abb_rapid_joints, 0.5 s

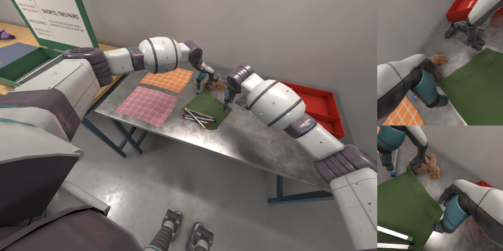R joints 75 21 -69 91 35 -86 65, 742 41 74, -18 1 -98, 98 -5 -18, 60, tips 21 18 153, 30 98 154, 6 99 154. L joints 87 42 -82 78 74 -52 4, 830 223 71, -13 7 -99, -84 52 14, 60, tips 22 -18 153, 30 -99 155, 6 -99 154. Torso joints 513. Base. Head 24 57. Camera 156 28 671, 49 22 -84, 41 -91 0
T_ROB_R: MoveAbsJ [74.5,20.8,-68.9,90.7,34.7,-85.6,64.6], vmax, fine, tool0;
T_ROB_R: g_MoveTo 60.4;
T_ROB_R: Set_thumb [21.2,17.6,153.3];
T_ROB_R: Set_index [29.8,98.2,154.5];
T_ROB_R: Set_middle [6.0,98.6,154.3];
T_ROB_L: MoveAbsJ [86.7,42.5,-81.7,77.6,74.4,-51.7,4.0], vmax, fine, tool0;
T_ROB_L: g_MoveTo 60.2;
T_ROB_L: Set_thumb [21.7,-18.0,153.3];
T_ROB_L: Set_index [29.7,-98.6,154.8];
T_ROB_L: Set_middle [5.7,-98.5,154.4];
Set_torso [513.1];
Set_base [0.0,0.0,0.0];
Set_head [24.1,57.4];

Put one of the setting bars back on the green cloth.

T_ROB_R: MoveAbsJ [72.6,14.3,-72.1,97.5,24.5,-99.0,83.1], vmax, fine, tool0;
T_ROB_R: Set_thumb [21.2,17.5,153.3];
T_ROB_R: Set_index [30.0,98.6,154.5];
T_ROB_R: Set_middle [5.1,98.5,154.4];
T_ROB_L: MoveAbsJ [85.4,42.4,-77.5,69.1,90.5,-50.6,-26.0], vmax, fine, tool0;
T_ROB_L: g_MoveTo 60.0;
T_ROB_L: Set_index [29.7,-99.5,154.8];
T_ROB_L: Set_middle [5.6,-98.2,154.3];
Set_head [24.0,57.3];
